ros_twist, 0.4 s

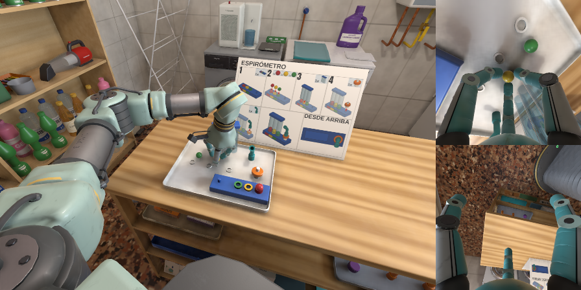R 390 -461 248, 0 0 -100, 0 100 0, 142, tips 0 -82 147, 71 41 147, -71 41 147. L 518 320 26, 6 19 -98, 12 97 20, 23, tips 0 19 146, 17 -10 147, -17 -10 147. Base. Head 33 41. Camera 96 45 512, 64 41 -65, 54 -84 0

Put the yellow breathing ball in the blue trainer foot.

right_twist: {linear: {x: 0.000, y: 0.000, z: 0.000}, angular: {x: 0.00, y: 0.00, z: 0.00}}
right_gripper: {position: 0.142}
right_thumb: {thumb_x: 0.000, thumb_y: 0.000, thumb_z: 0.000}
right_index: {index_x: 0.000, index_y: 0.000, index_z: 0.000}
right_middle: {middle_x: 0.000, middle_y: 0.000, middle_z: 0.000}
left_twist: {linear: {x: -0.001, y: 0.000, z: -0.004}, angular: {x: 0.00, y: 0.00, z: 0.00}}
left_gripper: {position: 0.003}
left_thumb: {thumb_x: 0.000, thumb_y: -0.012, thumb_z: -0.006}
left_index: {index_x: -0.015, index_y: 0.009, index_z: -0.010}
left_middle: {middle_x: 0.018, middle_y: 0.009, middle_z: -0.010}
cmd_vel: {linear: {x: 0.000, y: 0.000}, angular: {z: 0.000}}
head: {pan: 0.00, tilt: 0.00}
